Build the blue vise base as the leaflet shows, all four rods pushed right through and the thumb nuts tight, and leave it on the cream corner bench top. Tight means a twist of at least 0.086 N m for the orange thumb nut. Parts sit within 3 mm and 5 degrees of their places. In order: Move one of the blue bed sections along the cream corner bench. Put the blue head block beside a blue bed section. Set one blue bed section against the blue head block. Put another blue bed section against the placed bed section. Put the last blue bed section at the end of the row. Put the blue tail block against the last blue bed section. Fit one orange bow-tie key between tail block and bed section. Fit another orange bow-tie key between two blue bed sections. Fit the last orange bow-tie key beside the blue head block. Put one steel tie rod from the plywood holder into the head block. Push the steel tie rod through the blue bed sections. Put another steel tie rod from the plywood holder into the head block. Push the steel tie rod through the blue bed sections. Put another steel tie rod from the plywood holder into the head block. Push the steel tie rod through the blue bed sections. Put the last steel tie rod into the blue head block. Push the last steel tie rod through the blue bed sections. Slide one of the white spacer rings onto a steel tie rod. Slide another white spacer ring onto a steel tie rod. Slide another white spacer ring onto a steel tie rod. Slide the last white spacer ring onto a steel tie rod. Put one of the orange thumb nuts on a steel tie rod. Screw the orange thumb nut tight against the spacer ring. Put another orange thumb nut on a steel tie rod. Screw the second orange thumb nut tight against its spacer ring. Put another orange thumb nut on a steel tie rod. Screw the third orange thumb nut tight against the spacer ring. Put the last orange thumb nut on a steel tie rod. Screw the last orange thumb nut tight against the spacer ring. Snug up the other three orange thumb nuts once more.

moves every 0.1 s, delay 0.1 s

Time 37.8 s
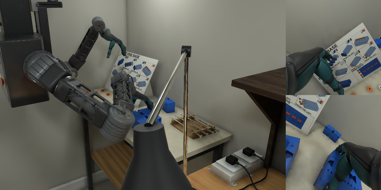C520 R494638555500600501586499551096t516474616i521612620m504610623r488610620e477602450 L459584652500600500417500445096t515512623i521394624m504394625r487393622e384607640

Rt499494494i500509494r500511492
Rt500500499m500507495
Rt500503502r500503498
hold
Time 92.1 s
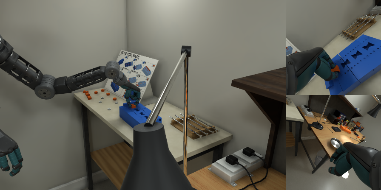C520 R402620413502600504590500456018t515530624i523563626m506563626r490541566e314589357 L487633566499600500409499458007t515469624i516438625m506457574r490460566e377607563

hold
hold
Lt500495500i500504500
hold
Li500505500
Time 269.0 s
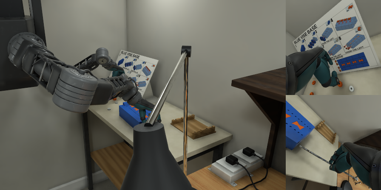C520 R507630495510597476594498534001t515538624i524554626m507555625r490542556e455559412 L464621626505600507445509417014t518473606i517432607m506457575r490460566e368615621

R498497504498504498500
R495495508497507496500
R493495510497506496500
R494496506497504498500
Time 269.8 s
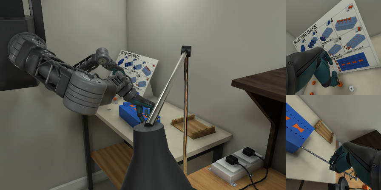C520 R504627498513594469597495525001t515538624i524554626m507555625r490542556e460563418 L464621626505600507445509417014t518473606i517432607m506457575r490460566e368615621

R500500500
hold
hold
R500499499
R499499499500501500500
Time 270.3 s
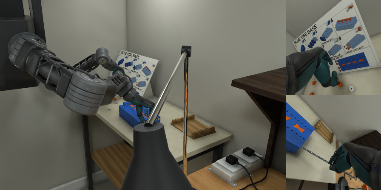C520 R504627498513594469597495525001t515538624i524554626m507555625r490542556e460563418 L464621626505600507445509417014t518473606i517432607m506457575r490460566e368615621

R498498499
R498498500t502512496i499495498m499494497r500501500
R499498500501500500500
R499499500502499500500
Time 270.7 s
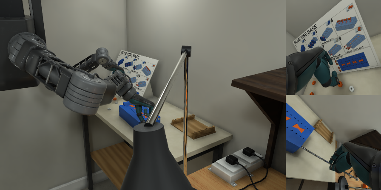C520 R504627498513594469597495524001t515538624i524554626m506555625r490543556e460563417 L464621626505600507445509417014t518473606i517432607m506457575r490460566e368615621

hold
R500500500502499501500
R502502500503498502500
R504504499505497503500
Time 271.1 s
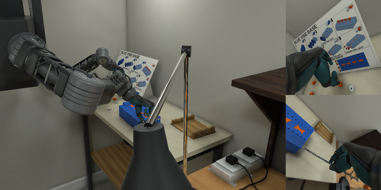C520 R504627498512595472596495526001t515538624i524554626m506555625r490543556e459562416 L464621626505600507445509417014t518473606i517432607m506457575r490460566e368615621

R505506499506496504500
R506507499507495504500
R507509499507495504500
R506509499507495503500
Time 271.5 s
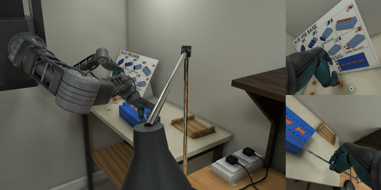C520 R506630498508598482595498532001t515538624i524554626m506555625r490543556e455560412 L464621626505600507445509417014t518473606i517432607m506457575r490460566e368615621

R506509500507495503500
R506508501507495504500
R505508502507495504500
R505509502507496503500
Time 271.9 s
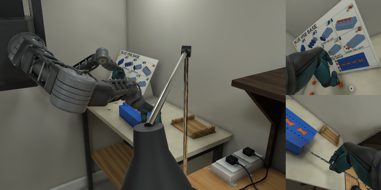C520 R508634499503600493592500539001t515538624i524554626m506555625r490543556e453558410 L464621626505600507445509417014t518473606i517432607m506457575r490460566e368615621

R505510503507496503500
R504509504506496504500
R503505503504497502500
R501502502
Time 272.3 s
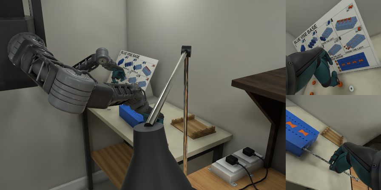C520 R510637500499600501590501544001t515538624i524554626m506555625r490543556e453558410 L464621626505600507445509417014t518473606i517432607m506457575r490460566e368615621

hold
hold
hold
R494500511
R488500523
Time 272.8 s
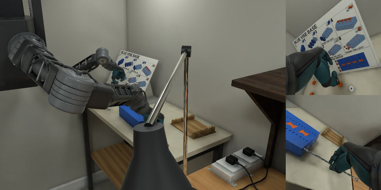C520 R510638501499600501590500544001t515538624i524554626m506555625r490543556e453558410 L464621626505600507445509417014t518473606i517432607m506457575r490460566e368615621

R484500530
R484500529e513510515
R485500527500499501500e513509516
R487500526t501509497i499495498m500496498e512509515
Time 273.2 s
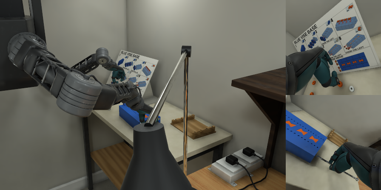C520 R504638511499600501590500544001t515538624i524554626m506555625r490543556e457563415 L464621626505600507445509417014t518473606i517432607m506457575r490460566e368615621

R491500517t500503499i500498499m500499499
Rt500499500i500501500m500501500
Rt500497500i500503500m500503500
Rt500495500i500505500m500505500
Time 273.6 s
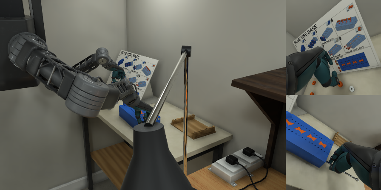C520 R500638519499600501589501545004t515537625i524555626m506556625r490543556e461565419 L464621626505600507445509417014t518473606i517432607m506457575r490460566e368615621

Rt500491500i499510500m500509500r500498504
Rt500494500i499508500m500506500r500497506
Ri500504500r500497507
Rr500499505
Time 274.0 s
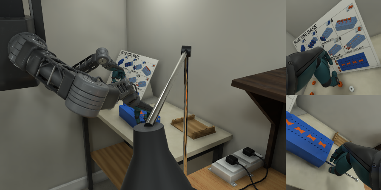C520 R500638519499600501589501545020t514529625i523565626m506564625r490541561e461565419 L464621626505600507445509417014t518473606i517432607m506457575r490460566e368615621

Rr500500504
R501500498501500500500
R508500486504500502500
R515501473507499504500
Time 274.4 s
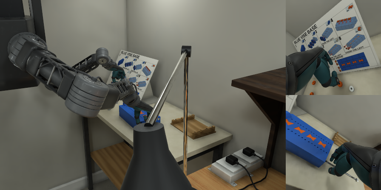C520 R500638518498600503589500545021t515529625i524565626m506564625r490540566e459564417 L464621626505600507445509417014t518473606i517432607m506457575r490460566e368615621

R522501459511498506500
R525501453513498507500
R524500456512499506500
R521500463511499505500
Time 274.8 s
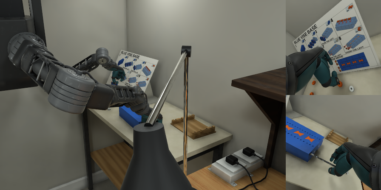C520 R509638501489598518588501547021t515529625i524564626m506564625r490540566e450556407 L464621626505600507445509417014t518473606i517432607m506457575r490460566e368615621

R519500467510499505500
R515501468509499505500
R509501472508499504500
R497501486505499502500
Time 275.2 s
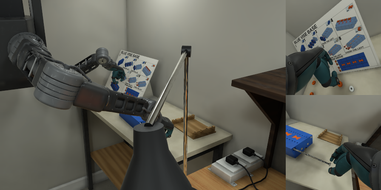C520 R516638489483594530588501548021t515529625i524564626m506564625r490540566e446553404 L464621626505600507445509417014t518473606i517432607m506457575r490460566e368615621

R487501501
R482502516
R483501526
R482500533
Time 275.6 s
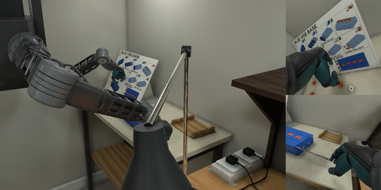C520 R512639489481592534587500549021t515529625i524564626m506564625r490540566e445552403 L464621626505600507445509417014t518473606i517432607m506457575r490460566e368615621

R480499536
R479499537
R480500537
R481500535
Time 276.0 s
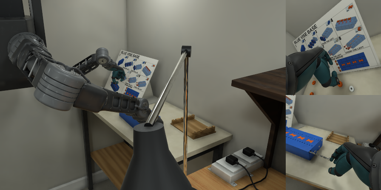C520 R503638505481592534587500549021t515529625i524564626m506564625r490540566e449556406 L464621626505600507445509417014t518473606i517432607m506457575r490460566e368615621

R482500532
R487500523
R492500514e507502506
R497500506e504501504
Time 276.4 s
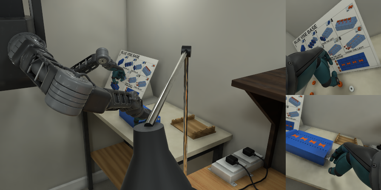C520 R496638516481592534587500549021t515529625i524564626m506564625r490540566e452560410 L464621626505600507445509417014t518473606i517432607m506457575r490460566e368615621

Re501501501
R499501500
hold
hold
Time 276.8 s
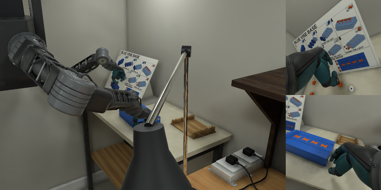C520 R496638517481592534587500549021t515529625i524564626m506564625r490540566e453560410 L464621626505600507445509417014t518473606i517432607m506457575r490460566e368615621

R500499501
R501498503500501500500
R500498504
R499499504
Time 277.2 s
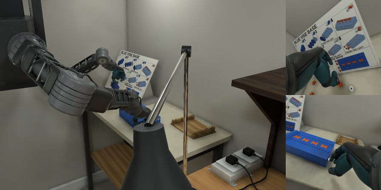C520 R496638518481592534588500548021t515529625i524564626m506564625r490540566e453560410 L464621626505600507445509417014t518473606i517432607m506457575r490460566e368615621

R498501503
R498503503
R499504502
R500504501
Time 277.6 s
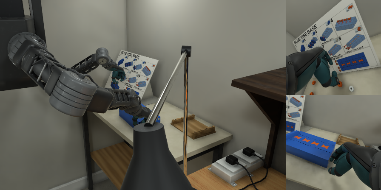C520 R495638519481592534588500548020t515529625i524564626m506564625r490540566e453561411 L464621626505600507445509417014t518473606i517432607m506457575r490460566e368615621

R499503501
R499503501
R498500499
R498497497
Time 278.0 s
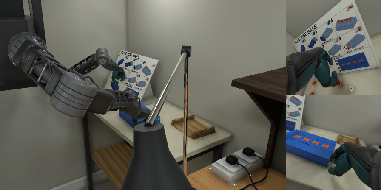C520 R495640520481592534588500548020t515529625i524564626m506564625r490540566e454562411 L464621626505600507445509417014t518473606i517432607m506457575r490460566e368615621

R497496499
R498498502
hold
R499500502
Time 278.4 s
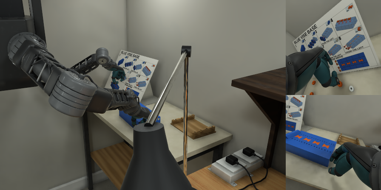C520 R494639519481592534588500548020t515529625i524564626m506564625r490540566e453561411 L464621626505600507445509417014t518473606i517432607m506457575r490460566e368615621

hold
Ri500501500
hold
hold
R502500497i500501500 L495510487499501501500
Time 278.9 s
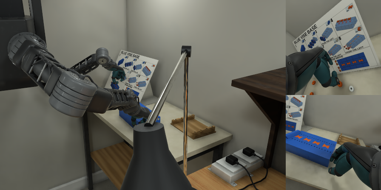C520 R494639520481592534588500548020t515529625i523564625m506564625r490540566e453561411 L464621626505600507445509417014t518473606i517432607m506457575r490460566e368615621

R505501495 L489520472498502501500
R512504497 L484529459498502502500
R520507503 L482534453497502502500
R527509511 L482535451497502502500
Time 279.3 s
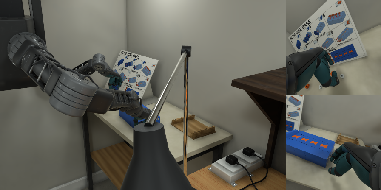C520 R499640519481592534588500548021t515529625i524565625m506564625r490540566e455562412 L458633610503600503442505418014t518473606i517432607m506457575r490460566e361620615

R529511515 L482535453497503502500
R526510516 L486532464498502502500e486507487
R520508514e513507517 L491526478498501501500e490504493
R510505511 L496515490
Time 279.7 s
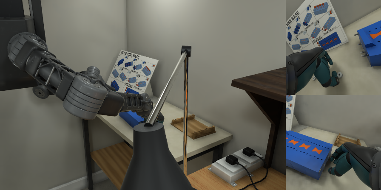C520 R510644525481592534588501548021t515529625i524565625m506564625r490540566e461567420 L452646595501600500440501420014t518473606i517432607m506457575r490460566e355623609

R502501508
R497501504
R498500503
hold
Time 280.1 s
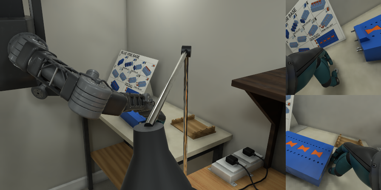C520 R510645528481592534588500548021t515529625i524565625m506564625r490540566e462568422 L451647594501600500440500420014t518473606i517432607m506457575r490460566e354624608

hold
hold
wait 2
Ri500499500 L500506500500500501500
L499511500
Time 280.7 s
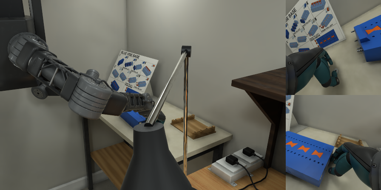C520 R510645528481592534588500548021t515529625i523565625m506564625r490540566e462568422 L452647594501600500440500420014t518473606i517432607m506457575r490460566e354624608

L499514499
L498513499
L499508499501501500500
hold
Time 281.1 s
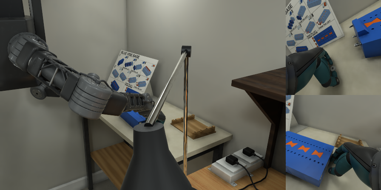C520 R510645528481592534588500548020t515529625i523564625m506564625r490540566e462568422 L451652594500600500440500420014t518473606i518433607m506457575r490460566e353624608

Ri500501500 Lt499500500
Lt500495500i500504501
hold
L499502500i500504501
Li501504500
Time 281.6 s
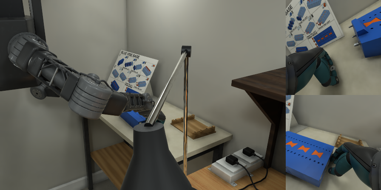C520 R510645528481592534588500548020t515529625i523564625m506564625r490540566e462568422 L451652594500600501439501421008t518469606i518436607m506457575r490460566e353624608

Lt500499500i501504500
Ri501500500 Lt500498501i501504501
Lt500502500i499500500
Lt500500499i500501499m500500498r500500498
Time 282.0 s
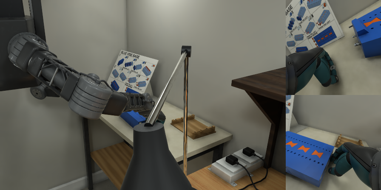C520 R510645528481592534588500548020t515529625i524564625m506564625r490540566e462568422 L451652594501600501439501421005t518468607i519439608m506457575r490460566e353624608

Lm500500497r500500497
L499500500499500500500t500498500i500502500m500500497r500500497
L503493500496501498500m500500497r500500497
L510487500492502495500m500500497
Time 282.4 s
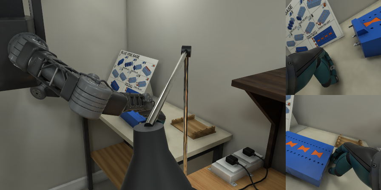C520 R510645528481592534588500548021t515529625i524564625m506564625r490540566e462568422 L451652594500600500439500421006t518468606i518439607m506457572r490460564e353624608

L524487500484506489500t500498499r500499498
L535492500476509483500i500502499m500500498
Ri499500500 L540495501471511480500t500498499e494497509
L542496500470511479500e498496510
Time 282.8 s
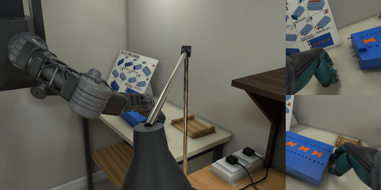C520 R510645528481592534588500548020t515529625i524564625m506564625r490540566e462568422 L461648592514596478432493427005t518468606i518439607m506457569r490459561e352624609

L541496499472509480500e504496508
L537499497476508482500
Ri501500500 L526502493485505488500
L514504491493501495500
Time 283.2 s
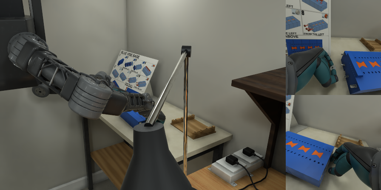C520 R510645528481592534588500548020t515529625i523564625m506564625r490540566e462568422 L478646590531573440420486442005t518467606i518439607m506457568r490459561e353622612

L506504492
hold
L500500500
hold
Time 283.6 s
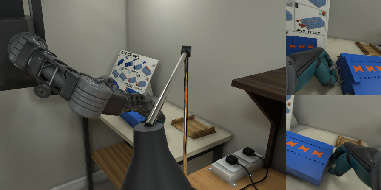C520 R510645528481592534588500548020t515529625i524564625m506564625r490540566e462568422 L482647587533568435418486444005t518467606i518439607m506457568r490459561e356622611

hold
hold
hold
Ri500501501 L501499498501499498500
L502498496502499497500
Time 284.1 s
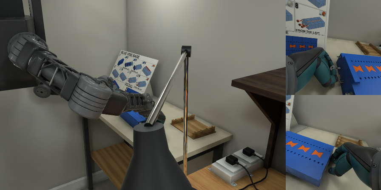C520 R510645528481592534588500548020t515529625i524563625m506564625r490540566e462568422 L483647587535568435419487443005t518467606i518439607m506457568r490459561e355623610

L503498495
L503499496
Ri500501500 L502501498
L500502499
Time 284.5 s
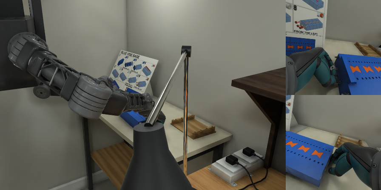C520 R510645528481592534588500548020t515529625i524564626m506564625r490540566e462568422 L484646585536568436419489443005t518467606i518439607m506457568r490459561e356623609

L499503500
L500504500
Ri500501500 L500504500
L500503499
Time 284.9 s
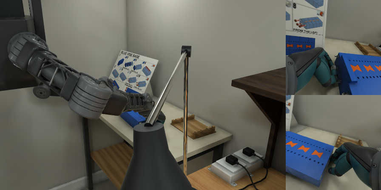C520 R510645528481592534588500548021t515529625i523564626m506564625r490540566e462568422 L484648585536568436419489443005t518467606i518439607m506457568r490459561e356623608

L500503499
L501502498
Ri500501500
hold
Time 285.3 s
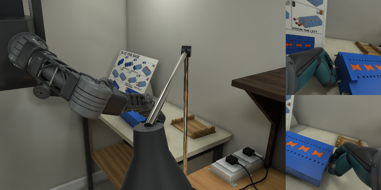C520 R510645528481592534588500548021t515529625i523565626m506564625r490540566e462568422 L484648584536568436419489443004t518467606i518440607m506457568r490459561e356623608

Lt500499500i500502499
Ri500499500
hold
hold
